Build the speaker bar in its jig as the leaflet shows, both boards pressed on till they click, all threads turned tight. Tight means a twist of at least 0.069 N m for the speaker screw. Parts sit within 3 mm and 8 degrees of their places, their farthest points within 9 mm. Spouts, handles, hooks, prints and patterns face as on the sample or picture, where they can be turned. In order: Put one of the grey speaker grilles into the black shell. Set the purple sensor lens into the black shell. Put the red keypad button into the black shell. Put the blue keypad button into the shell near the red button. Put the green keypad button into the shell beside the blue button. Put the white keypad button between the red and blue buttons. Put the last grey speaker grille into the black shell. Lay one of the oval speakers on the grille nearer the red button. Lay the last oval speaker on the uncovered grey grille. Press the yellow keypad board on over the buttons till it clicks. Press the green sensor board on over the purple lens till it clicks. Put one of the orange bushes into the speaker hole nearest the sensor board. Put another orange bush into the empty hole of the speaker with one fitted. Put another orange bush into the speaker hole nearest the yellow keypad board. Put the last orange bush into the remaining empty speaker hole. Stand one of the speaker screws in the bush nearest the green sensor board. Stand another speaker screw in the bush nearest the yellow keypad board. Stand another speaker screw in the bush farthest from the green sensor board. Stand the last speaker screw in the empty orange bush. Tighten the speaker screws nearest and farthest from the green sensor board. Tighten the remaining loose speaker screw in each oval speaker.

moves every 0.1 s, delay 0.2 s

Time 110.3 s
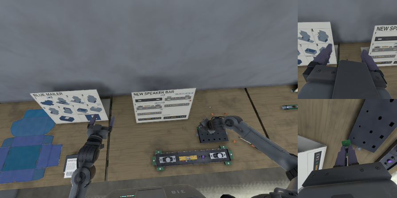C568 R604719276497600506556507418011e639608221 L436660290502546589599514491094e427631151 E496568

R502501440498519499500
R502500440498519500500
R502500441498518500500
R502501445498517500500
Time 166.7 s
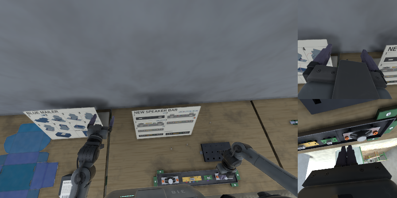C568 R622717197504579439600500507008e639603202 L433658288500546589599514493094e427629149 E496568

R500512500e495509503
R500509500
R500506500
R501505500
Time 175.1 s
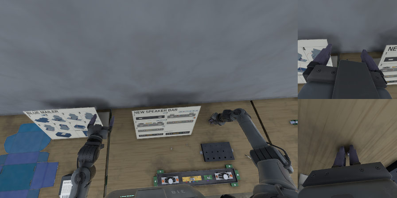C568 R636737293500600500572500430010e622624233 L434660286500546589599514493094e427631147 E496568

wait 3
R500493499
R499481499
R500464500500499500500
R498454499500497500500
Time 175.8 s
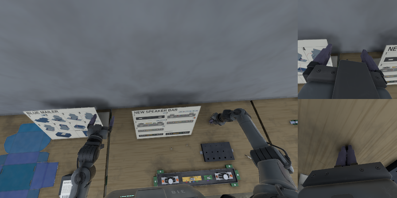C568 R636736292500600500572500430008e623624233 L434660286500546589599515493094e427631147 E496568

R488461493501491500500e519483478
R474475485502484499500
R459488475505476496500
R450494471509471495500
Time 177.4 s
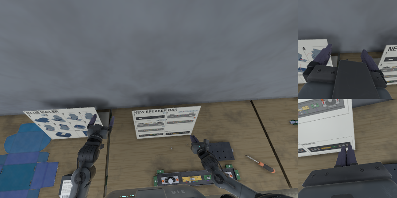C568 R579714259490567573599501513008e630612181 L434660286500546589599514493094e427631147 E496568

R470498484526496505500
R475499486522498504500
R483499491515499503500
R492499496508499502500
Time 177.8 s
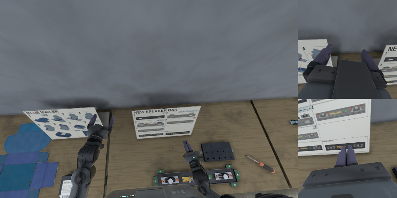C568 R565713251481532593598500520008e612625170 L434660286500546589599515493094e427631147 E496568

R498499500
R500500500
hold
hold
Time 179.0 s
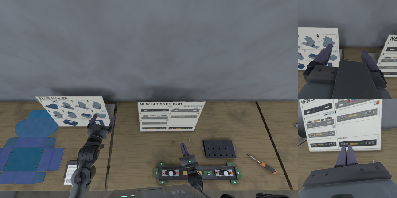C567 R562711248478517596597500523008e605629169 L434659284499546589599515494094e430630148 E496568

B436510543
B435510543
B437510543
B440510540
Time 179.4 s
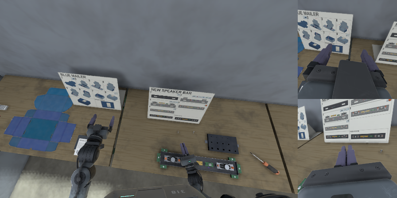C568 R562713242477517596597500523008e606630165 L434661278498546589599515494094e430631143 E496568

B445509537
B452508533
B460507527
B469505520
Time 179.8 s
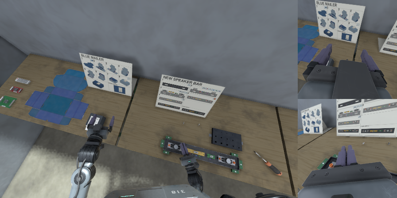C567 R562712247479517596598500522008e605629169 L435660284500546589599514493094e429630149 E496568

B479503514
B490502507
hold
hold
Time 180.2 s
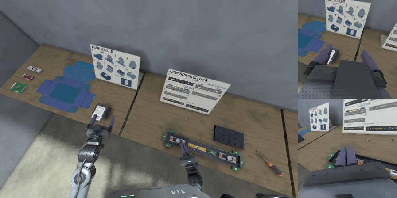C568 R562713251479517596598500522008e604630172 L435661289500546589599514493094e428631151 E496568

hold
hold
hold
hold
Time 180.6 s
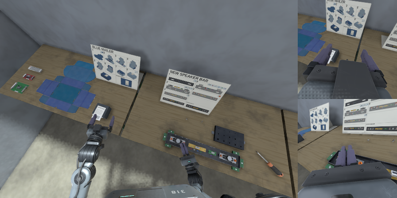C568 R559711247480517596598500520008e601629166 L433659286501546589599514492094e425630147 E496568

R500506500
R500511500
R499514500
R500514500
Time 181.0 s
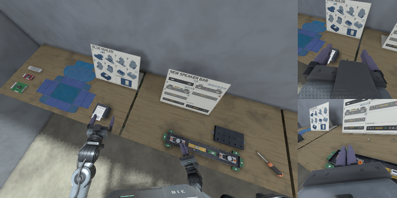C568 R559713247480517596598500520008e600629166 L433659286501546589599514492094e425630147 E496568

R500513500
R500511500
R500508500
R500504500
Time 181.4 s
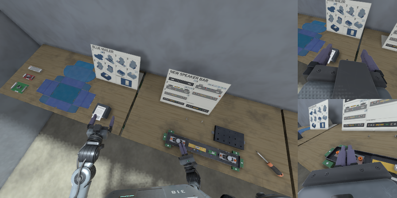C568 R559719247480517596598500520008e595633168 L433659286501546589599515492094e425630147 E496568

R500502500
R500502500
hold
hold
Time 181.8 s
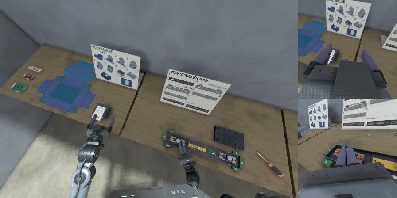C568 R559721247480517596598500520008e593634169 L433659286501546589599514492094e425630147 E496568

hold
R503500501
R506500501
R512500502
R516500503
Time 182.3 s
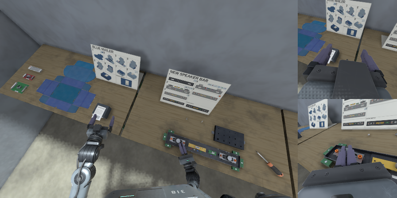C568 R559721247480517596598500520008e593634169 L433659286501546589599515492094e425630147 E496568

R517500503501501500500
R514500503
R508501502
R505502501
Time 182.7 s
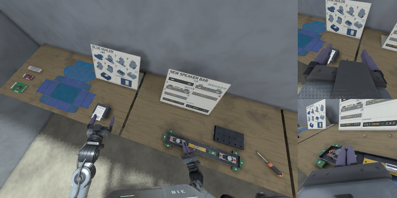C568 R566721248481516597598500520008e594634169 L433659286501546589599514492094e425630147 E496568

R502502500
hold
hold
hold
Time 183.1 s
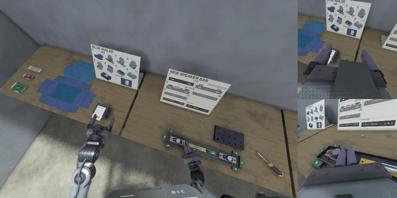C568 R568722248481516597598500520008e595634170 L433659286501546589599515492094e425630147 E496568

R499501500
hold
R500502501
R500503501
R500503500
hold
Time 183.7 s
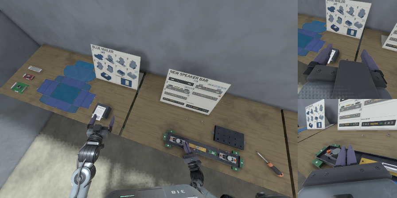C568 R568722248481516597598500520008e594634170 L433659286501546589599515492094e425630147 E496568

R500501500
hold
hold
hold
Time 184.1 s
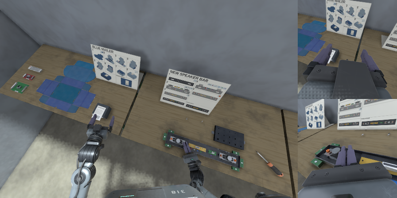C568 R568723249481516597598500520008e593635170 L433659286501546589599514492094e425630147 E496568

R500501499
R500503499
R500504500
R500504500
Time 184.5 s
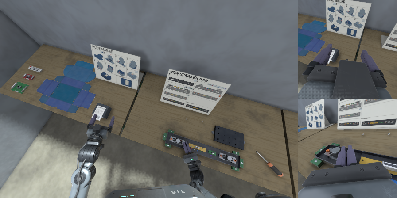C568 R568724248481516597598500520008e593635171 L433659286501546589599514492094e425630147 E496568

R500503500
R500503500
hold
hold
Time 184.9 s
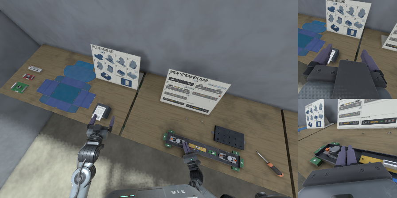C568 R568725248481516597598500519009e591636171 L433659286501546589599515492094e425630147 E496568

hold
R500499500500500500510
R500499500500500500506
hold
hold
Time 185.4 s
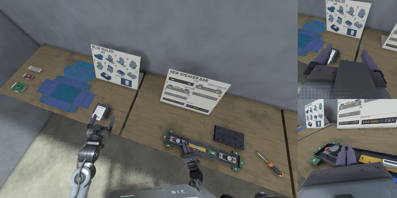C568 R568726248481517597598500519008e591637171 L433659286501546589599515492094e425630147 E496568

hold
hold
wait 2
R500491500
R500480501499500500500
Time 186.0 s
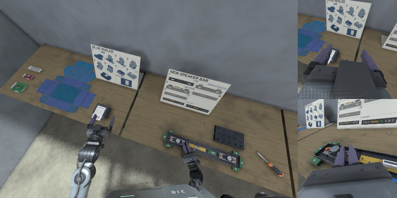C568 R568725248481516597598500520014e591636171 L433659286501546589599515492094e425630147 E496568

R503472502497500499500
R506470504494500499509
R510480509487501498500
R515493514480501496500
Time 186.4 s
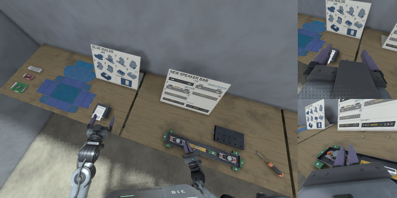C568 R568718249481519596598499519014e600631169 L433659286501546589599514491094e425630147 E496568

R518500518476502495500
R520502519474503495500
R522502520473505496500
R523502521472507497500
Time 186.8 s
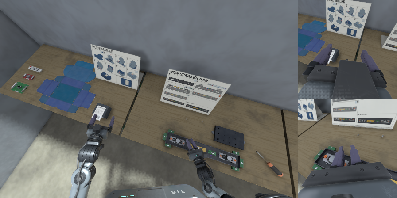C568 R575713254485545588598500517023e619618173 L433659286501546589599514491094e425630147 E496568

R524502523472508497500
R525502523473509498500
R526502523475511499500e517485541
R525502521478512499500e511491542
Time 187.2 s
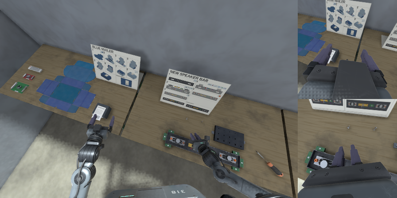C568 R583714262493574567600501510023e633607187 L433659286501546589599514492094e425630147 E496568

R525503522480513500500e505498541
R529504524480516502500e498507539
R532503527480519504500e490518535
R534503530481523505500
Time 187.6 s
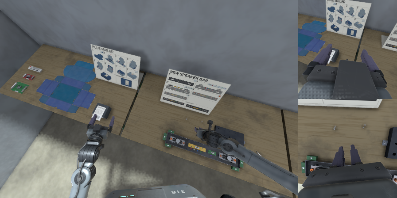C568 R595715273503594534600500491023e638603204 L433659286501546589599515492094e425630147 E496568

R537504534483529507500
R533507532487529506500
R524513524493523504500
R513521512497514502500
